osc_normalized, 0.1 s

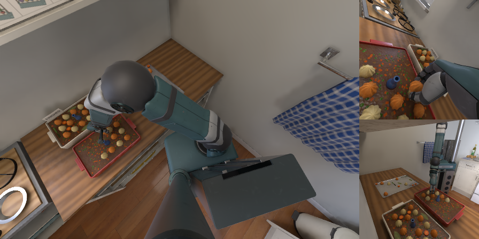R 288 539 115, -1 1 -100, 43 90 1, 29, tips 15 24 124, 22 68 125, 4 68 125. Base. Camera -6 159 790, 35 -9 -93, -25 -97 0

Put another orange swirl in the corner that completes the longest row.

[-0.125, 0.074, 0.002, 0.006, 0.003, 0.061, 0.70, 0.000, 0.000, 0.000, 0.000, 0.000, 0.000, 0.000, 0.000, 0.000, 0.000, 0.000, 0.000]
